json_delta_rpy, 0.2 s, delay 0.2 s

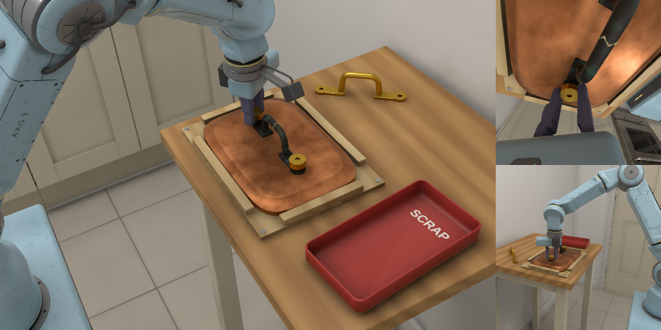R 542 41 48, 0 0 -100, -81 -59 0, 24. Camera 198 -744 709, 29 69 -67, 89 -45 -8

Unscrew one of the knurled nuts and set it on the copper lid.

{"arm": {"position": {"x": 4.2, "y": -1.4, "z": 0.1}, "rotation": {"roll": 0.0, "pitch": 0.0, "yaw": 19.5}, "grip": 0.21}}
